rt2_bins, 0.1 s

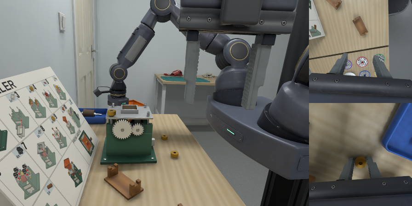R 507 -276 15, 0 0 -100, 45 -89 0, 32. L 374 331 293, 0 0 -100, -96 27 0, 60. Base. Camera 490 553 345, -16 -95 -27, -99 15 6

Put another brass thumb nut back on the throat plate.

0 128 128 128 128 128 128 226 128 128 128 128 128 128 117 128 128 128
